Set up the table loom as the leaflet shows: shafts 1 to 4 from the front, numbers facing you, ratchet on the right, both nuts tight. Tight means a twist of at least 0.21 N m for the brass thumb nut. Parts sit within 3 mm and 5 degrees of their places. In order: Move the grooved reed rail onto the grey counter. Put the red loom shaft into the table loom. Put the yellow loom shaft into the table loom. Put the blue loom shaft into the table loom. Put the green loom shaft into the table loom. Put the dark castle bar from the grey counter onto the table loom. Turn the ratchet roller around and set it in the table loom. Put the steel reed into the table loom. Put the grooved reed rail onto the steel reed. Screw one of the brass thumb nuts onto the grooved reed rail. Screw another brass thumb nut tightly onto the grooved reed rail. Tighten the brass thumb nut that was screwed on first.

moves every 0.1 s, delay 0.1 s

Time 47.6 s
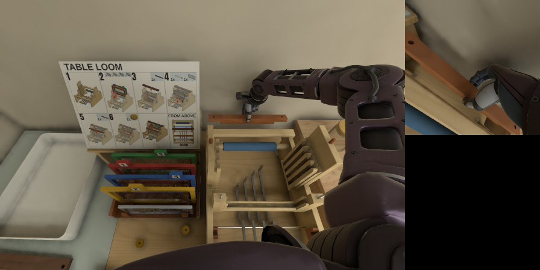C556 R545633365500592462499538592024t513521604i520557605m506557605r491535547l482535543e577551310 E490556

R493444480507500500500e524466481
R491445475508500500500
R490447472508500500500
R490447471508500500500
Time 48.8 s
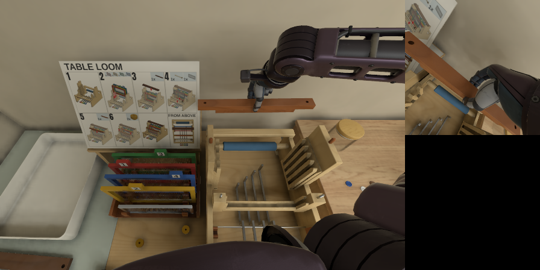C556 R535585336500599483499517599024t513521604i520557605m506557605r491535547l482535543e597529291 E490556

R498498497499500500500
hold
hold
hold
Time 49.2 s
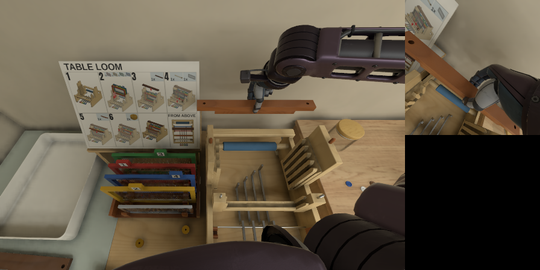C556 R535584334500598482499518598024t513521604i520557605m506557605r491535547l482535543e597528291 E490556

hold
hold
R499500500
hold
R498500499
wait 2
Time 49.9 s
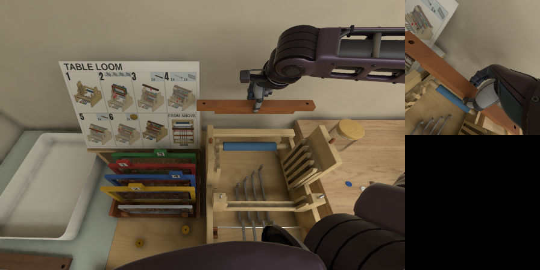C556 R535585334500598482499518598024t513521604i520557605m506557605r491535547l482535543e597529291 E490556

hold
B499501502
B496504509
B490508519
B484513532
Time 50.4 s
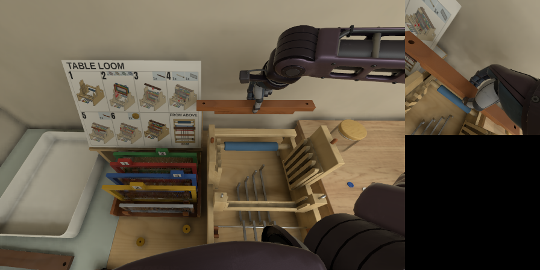C556 R534585334500598482499518598024t513521604i520557605m506557605r491535547l482535543e597528290 E490556

R497498497 B478517543
B472521553
B467524561
B464527569
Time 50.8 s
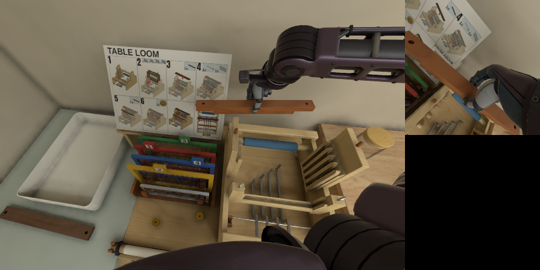C556 R534585334500598482499518598024t513521604i520557605m506557605r491535547l482535543e599528290 E490556

B461529575
B458530579
B457531581
B457531581
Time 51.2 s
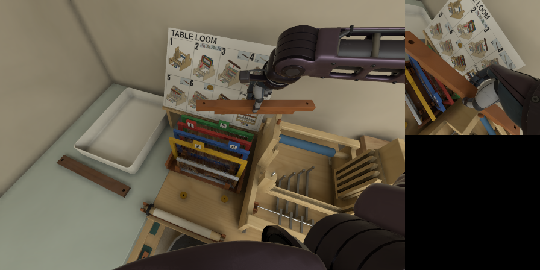C556 R535585334500598482499518598024t513521604i520557605m506557605r491535547l482535543e600528290 E490556

B459530578
B461528574
B464527569
B468524562
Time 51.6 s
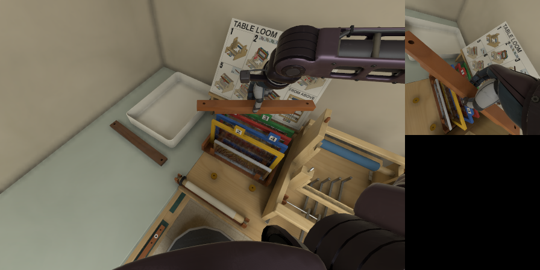C556 R535585334500598482499518598024t513521604i520557605m506557605r491535547l482535543e600529290 E490556

B472521553
B477517543
B484513532
B490508520
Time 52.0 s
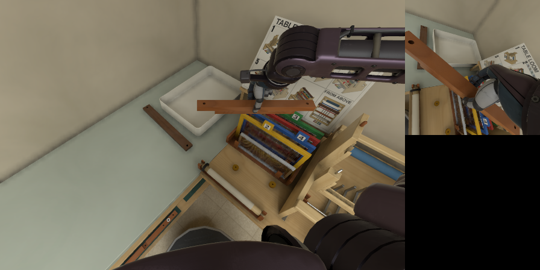C556 R535585334500598482499518598024t513521604i520557605m506557605r491535547l482535543e599529291 E490556

hold
hold
hold
R488506496500497500500 B500500501
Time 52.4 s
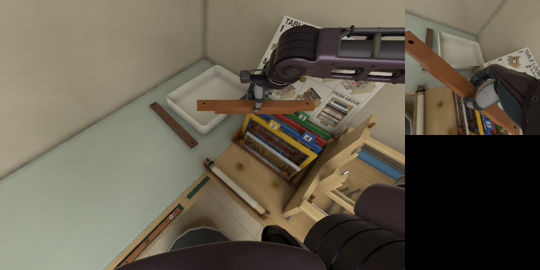C556 R535585334500598482499518598024t513521604i520557605m506557605r491535547l482535543e597529291 E490556

R475512490500493500500
R462519485500489499500
R456523484500487500500
R452526483500486500500e466502531
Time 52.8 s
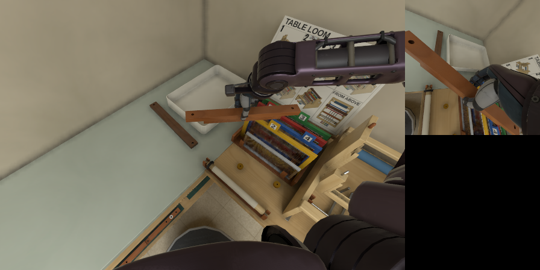C556 R525591331503598482489518598024t513521604i520557605m506557605r491535547l482535543e592529296 E490556

R451527482500486501500e462504531
R451527481500486500500e457508531
R451528480500486500500e456513529
R452527481500486501500e454516525
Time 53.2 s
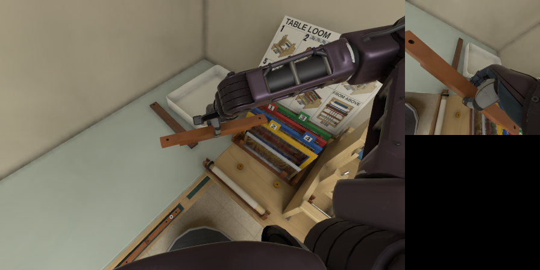C556 R508601324506598483472518594024t513521604i520557605m506557605r491535547l482535543e576530309 E490556

R452527481500486501500
R452527481501486501500
R451527481501486500500
R452527482500486500500e450521510
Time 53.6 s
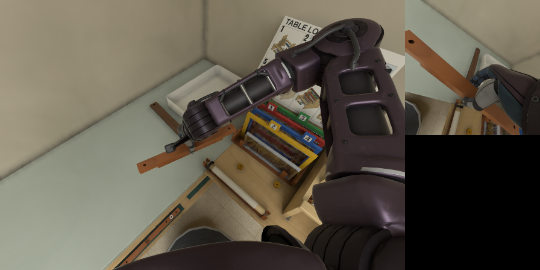C556 R486614316509598485452518586024t513521604i520557605m506557605r491535547l482535543e557538318 E490556

R452528482500486500500
R455532483500486501500
R458536484501487501500e462539498
R466544487501490500500e472546495
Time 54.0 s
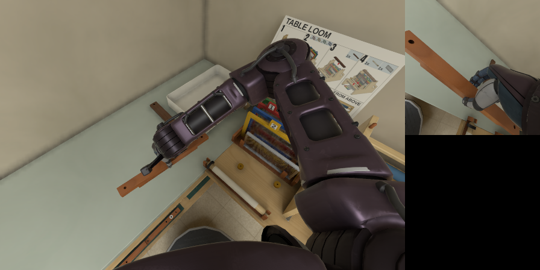C556 R468625309512598486436518575024t513521604i520557605m506557605r491535547l482535543e537547321 E490556

R474549490500493500500i500491498m498492498r500501499e480553490
R484554494500495501500e490553487
R491556497501497501500e497555483
R497557499e501551481
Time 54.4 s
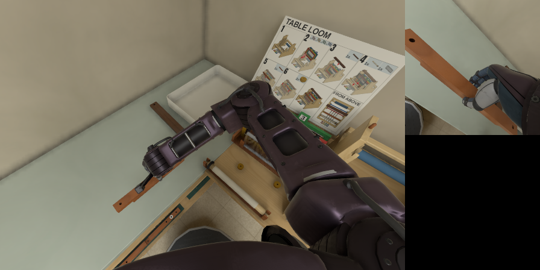C556 R458646305513598487429518568024t513521604i521557605m504557605r491536547l482535543e528567317 E490556

R501556500
R502550501
R501540501
R501528501e501522486
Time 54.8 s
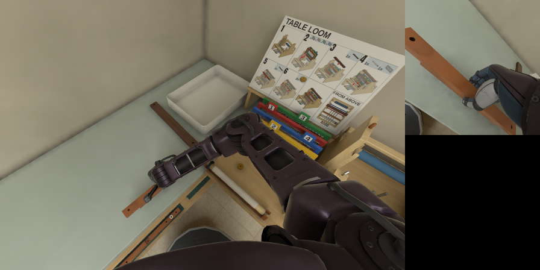C556 R458665305513598487428518568024t513521604i521557605m504557605r491536547l482535543e527585310 E490556

R501517501e503517489
R502508501
R501503500
hold
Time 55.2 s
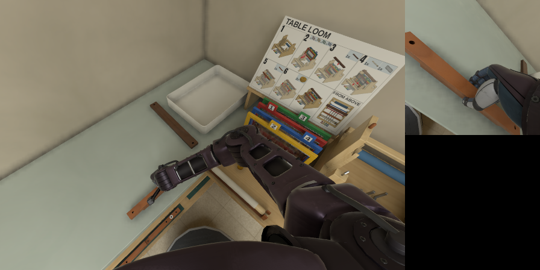C556 R458673305512598488428517568024t513521604i521557605m504557605r491536547l482535543e527592306 E490556

hold
Rt500508498i499496499m500497499
R500500500t500501500i500500501m500499500
Rt500498500i500502500m500502500
Rt500496500i500504500m500504500
Rt500494500i500507499m500507500r500500501l500500501
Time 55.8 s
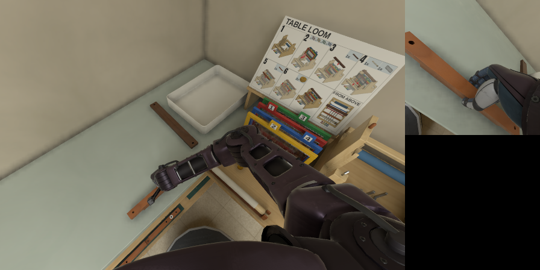C556 R458673305512598488429517568027t513519604i521558606m504558605r491536547l482535543e527592306 E490556

Ri499506500m501506500r500498505l500499503
Rt500497500r500499504
Rt499500500i499501500m501501500r500498504l501499504
Rr500500504l500500503
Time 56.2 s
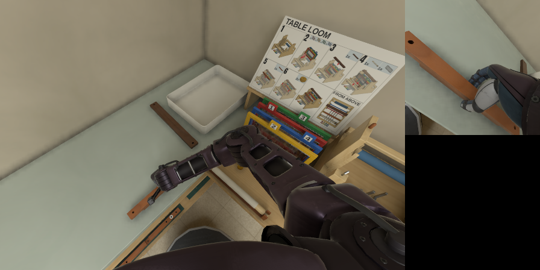C556 R458673305513598488429517568038t513514604i520565606m505565605r491534550l482534545e527592306 E490556

Rr500500504
R500493500
R500481500l500500501
R501471509500503501500r500500501
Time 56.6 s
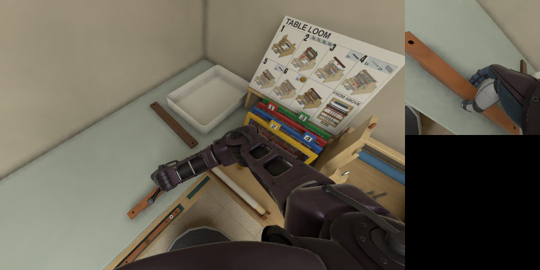C556 R458673305513598488429517568038t512514604i520565605m505565605r491534555l481534548e528591306 E490556

R504467524500508502500
R508466538501513504500
R509466544501515505500e518479513
R509467546501516506500e516479512
